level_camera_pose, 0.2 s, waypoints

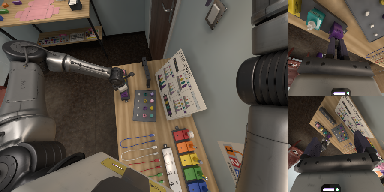R 153 157 402, 0 97 24, 91 10 -40, 94. L -149 621 287, 0 100 0, 54 0 -84, 11. Base. Head 24 69. Camera 748, 0 93 36, 100 0 0
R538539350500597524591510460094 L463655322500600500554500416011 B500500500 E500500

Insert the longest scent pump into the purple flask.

R538539350499597524591511460094 L463657322501600500555499416000
